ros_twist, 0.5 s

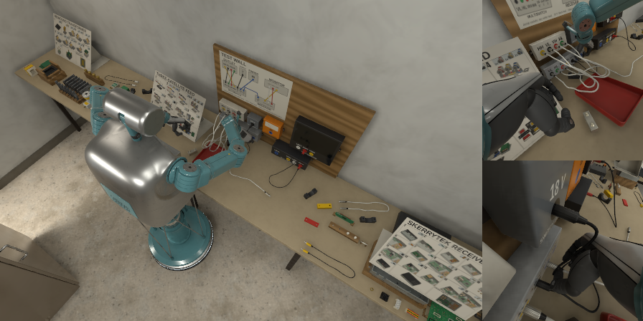R 604 -163 59, 41 23 -89, -4 -96 -27, 13, tips 18 27 107, 17 67 107, 6 43 74. L 377 120 141, -13 -42 -90, -95 32 -1, 10, tips 17 -29 106, 17 -66 108, 7 -44 74. Base. Camera -274 -704 1418, 45 29 -84, 55 -83 1

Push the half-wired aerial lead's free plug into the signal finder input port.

right_twist: {linear: {x: -0.117, y: -0.119, z: 0.084}, angular: {x: -0.01, y: 0.00, z: 0.36}}
right_gripper: {position: 0.011}
right_thumb: {thumb_x: 0.001, thumb_y: 0.002, thumb_z: 0.001}
right_index: {index_x: 0.000, index_y: 0.000, index_z: 0.000}
right_middle: {middle_x: 0.002, middle_y: 0.000, middle_z: 0.004}
left_twist: {linear: {x: 0.000, y: 0.000, z: 0.000}, angular: {x: 0.00, y: 0.00, z: 0.00}}
left_gripper: {position: 0.011}
left_thumb: {thumb_x: 0.000, thumb_y: 0.000, thumb_z: 0.000}
left_index: {index_x: 0.000, index_y: 0.000, index_z: 0.000}
left_middle: {middle_x: 0.000, middle_y: 0.000, middle_z: 0.000}
cmd_vel: {linear: {x: 0.000, y: 0.000}, angular: {z: 0.000}}
